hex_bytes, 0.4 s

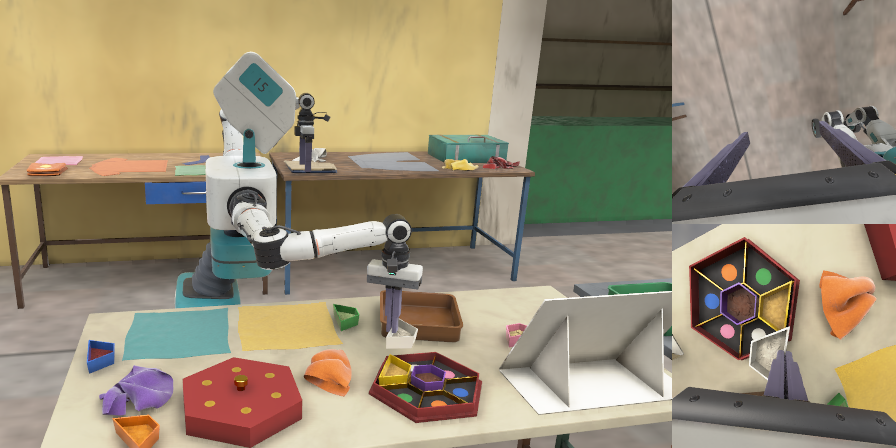R 167 702 1384, 2 100 -2, -95 3 32, 2. L -108 521 2440, 0 100 0, 21 0 -98, 128. Base. Camera 1606, 1 30 95, 100 -4 0

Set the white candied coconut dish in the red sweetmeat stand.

7E074880083283DB91FEE800800800800800800000800800800
